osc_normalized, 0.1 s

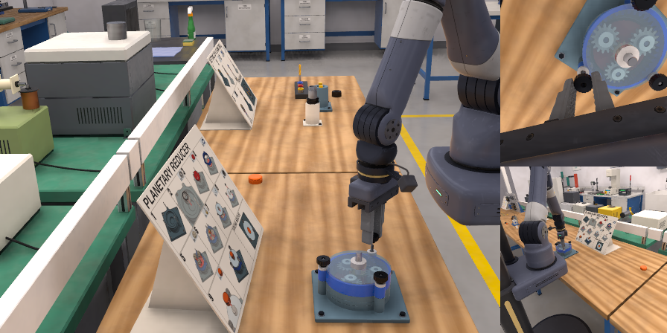R 336 211 107, 0 0 -100, 64 77 0, 24. Base. Camera 526 1256 655, 4 -93 -36, -100 -3 -3

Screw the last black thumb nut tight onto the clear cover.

[-0.002, 0.001, -0.006, 0.000, 0.000, 0.000, 0.75, 0.000, 0.000, 0.000]
